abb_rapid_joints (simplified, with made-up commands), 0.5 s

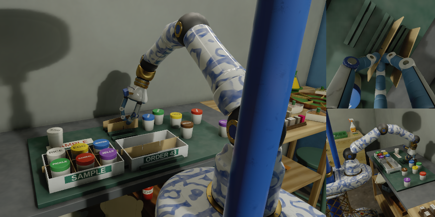R joints 8 53 4 68 21 64 -18, 639 35 55, -2 38 -93, 100 5 0, 0, tips 0 -8 146, 5 3 146, -5 3 145. Torso joints 513. Base. Camera -242 398 453, 81 -48 -34, -50 -87 4
MoveAbsJ [8.1,53.4,4.2,68.0,20.8,63.7,-18.2], v10, fine, tool0;
g_MoveTo 0.0;
Set_thumb [0.0,-8.4,145.8];
Set_index [4.8,3.4,145.7];
Set_middle [-5.2,3.3,145.5];
Set_torso [513.4];
Set_base [0.0,0.0,0.0];

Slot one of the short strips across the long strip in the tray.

MoveAbsJ [8.1,47.7,5.1,66.9,18.3,72.0,-20.6], v150, fine, tool0;
g_MoveTo 33.0;
Set_thumb [0.0,15.6,129.4];
Set_index [-25.9,-15.0,117.3];
Set_middle [24.3,-14.2,118.4];
